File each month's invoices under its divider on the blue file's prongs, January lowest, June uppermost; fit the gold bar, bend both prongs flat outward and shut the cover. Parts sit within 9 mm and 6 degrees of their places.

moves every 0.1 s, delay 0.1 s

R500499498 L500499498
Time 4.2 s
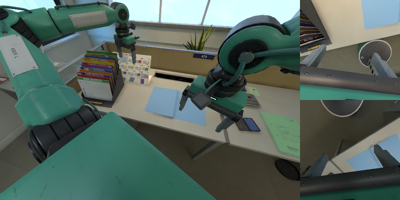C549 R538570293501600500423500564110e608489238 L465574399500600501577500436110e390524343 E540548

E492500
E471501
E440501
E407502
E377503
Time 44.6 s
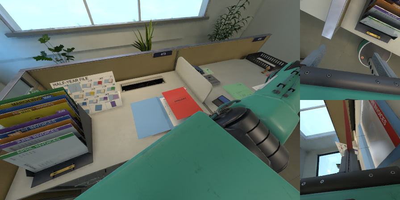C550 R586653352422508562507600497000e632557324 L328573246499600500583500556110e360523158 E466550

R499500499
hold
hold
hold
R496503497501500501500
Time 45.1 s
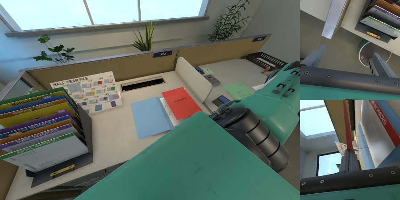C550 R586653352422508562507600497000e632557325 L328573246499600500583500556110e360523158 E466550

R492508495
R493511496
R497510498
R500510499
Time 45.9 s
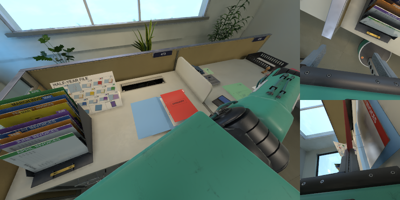C550 R583661351422507562506600497000e630567327 L328573246499600500583500556110e360523158 E466550

R499501497492502499500
R499499497490502499500
R499499499491501500500
R499499500494500500500
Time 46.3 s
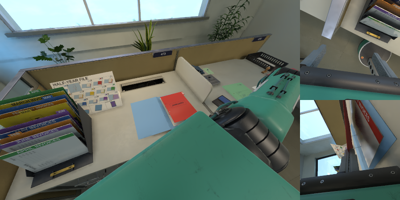C550 R583662350423514563507599486000e631563326 L328573246499600500583500556110e360523158 E466550

R500499500498500500530
hold
hold
hold
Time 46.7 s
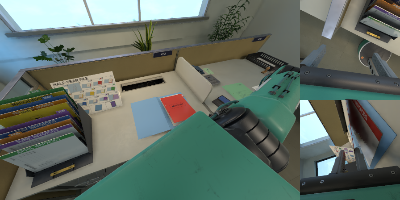C550 R583662351423516562507598483030e631562326 L328573246499600500583500556110e360523158 E466550

R501500499500500499500
R500504499496499494500
R500508500493499488500
R500510500491498484500
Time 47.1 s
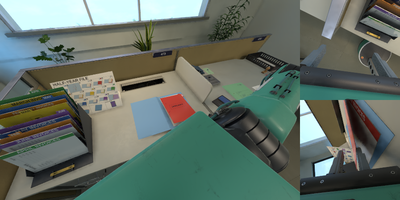C550 R583664351425526561516596478030e632558325 L328573246499600500583501556110e360523158 E466550

R500510499491498484500
R500510499491498484500
R501510499491499484500
R501510499491499484500
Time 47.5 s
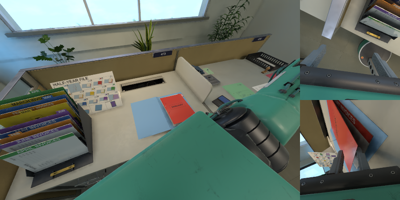C550 R583670351434553553540585465030e633550323 L328573246499600500583500556110e360523158 E466550

R502509497491499485500
R510504491494499490500
R518495485e503488492
R521477483
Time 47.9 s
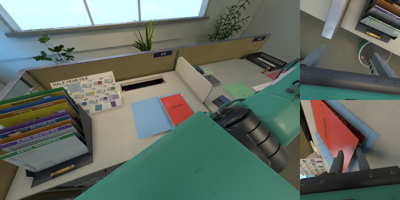C550 R586671347440564548550577460030e634544320 L328573246499600500583500556110e360523158 E466550

R518463485
R511470490
hold
hold
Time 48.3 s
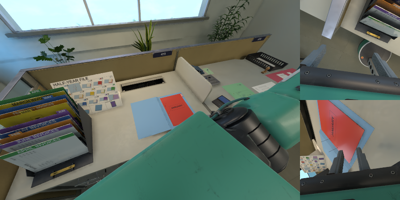C550 R591660344440564548550577460030e635533315 L328574246499600500583500556110e360523159 E466550

hold
hold
R501499499
R502499498
